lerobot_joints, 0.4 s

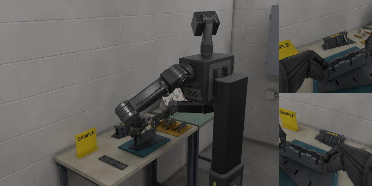R joints 10 18 -47 100 10 -50 55, 433 24 91, -6 45 -89, 100 9 -2, 1, tips 12 31 105, 22 43 106, 5 45 105, -8 36 47, -18 35 42. L joints 31 61 -83 112 -5 -37 115, 412 183 91, 7 -45 -89, -98 -18 2, 1, tips 12 -31 104, 20 -44 106, 5 -45 105, -8 -35 47, -18 -35 43. Torso joints 937. Base. Camera -804 1242 870, 72 -63 -29, -67 -74 -3
{"right_j1.pos": 9.7, "right_j2.pos": 17.7, "right_j3.pos": -46.6, "right_j4.pos": 99.8, "right_j5.pos": 9.7, "right_j6.pos": -50.4, "right_j7.pos": 54.7, "right_grip.pos": 1, "right_thumb_x.pos": 12.4, "right_thumb_y.pos": 30.6, "right_thumb_z.pos": 105.2, "right_index_x.pos": 21.7, "right_index_y.pos": 43.1, "right_index_z.pos": 105.8, "right_middle_x.pos": 5.0, "right_middle_y.pos": 44.7, "right_middle_z.pos": 104.7, "right_ring_x.pos": -8.1, "right_ring_y.pos": 36.2, "right_ring_z.pos": 47.1, "right_little_x.pos": -18.2, "right_little_y.pos": 35.2, "right_little_z.pos": 42.4, "left_j1.pos": 31.4, "left_j2.pos": 60.6, "left_j3.pos": -82.6, "left_j4.pos": 112.2, "left_j5.pos": -5.0, "left_j6.pos": -36.7, "left_j7.pos": 114.6, "left_grip.pos": 1, "left_thumb_x.pos": 12.4, "left_thumb_y.pos": -30.5, "left_thumb_z.pos": 104.4, "left_index_x.pos": 19.6, "left_index_y.pos": -43.8, "left_index_z.pos": 105.9, "left_middle_x.pos": 4.8, "left_middle_y.pos": -44.7, "left_middle_z.pos": 104.9, "left_ring_x.pos": -8.5, "left_ring_y.pos": -35.5, "left_ring_z.pos": 47.1, "left_little_x.pos": -18.2, "left_little_y.pos": -35.5, "left_little_z.pos": 42.7, "t1.pos": 936.7, "forward.pos": 0.0, "left.pos": 0.0, "turn_left.pos": 0.0}

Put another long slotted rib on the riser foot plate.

{"right_j1.pos": 9.6, "right_j2.pos": 17.8, "right_j3.pos": -46.6, "right_j4.pos": 99.7, "right_j5.pos": 9.7, "right_j6.pos": -50.2, "right_j7.pos": 54.6, "right_grip.pos": 0, "right_thumb_x.pos": 14.2, "right_thumb_y.pos": 51.9, "right_thumb_z.pos": 97.1, "right_index_x.pos": 18.1, "right_index_y.pos": 34.0, "right_index_z.pos": 102.0, "right_middle_x.pos": 4.3, "right_middle_y.pos": 39.5, "right_middle_z.pos": 101.9, "right_ring_x.pos": -8.2, "right_ring_y.pos": 36.0, "right_ring_z.pos": 47.1, "right_little_x.pos": -18.0, "right_little_y.pos": 35.2, "right_little_z.pos": 42.3, "left_j1.pos": 31.4, "left_j2.pos": 60.5, "left_j3.pos": -82.6, "left_j4.pos": 112.0, "left_j5.pos": -4.9, "left_j6.pos": -36.8, "left_j7.pos": 114.5, "left_grip.pos": 0, "left_thumb_x.pos": 15.9, "left_thumb_y.pos": -48.5, "left_thumb_z.pos": 97.4, "left_index_x.pos": 17.4, "left_index_y.pos": -35.6, "left_index_z.pos": 102.6, "left_middle_x.pos": 4.3, "left_middle_y.pos": -38.6, "left_middle_z.pos": 101.9, "left_ring_x.pos": -9.1, "left_ring_y.pos": -36.1, "left_ring_z.pos": 47.1, "left_little_x.pos": -18.0, "left_little_y.pos": -35.5, "left_little_z.pos": 42.7, "t1.pos": 936.9, "forward.pos": 0.0, "left.pos": -0.1, "turn_left.pos": 0.0}
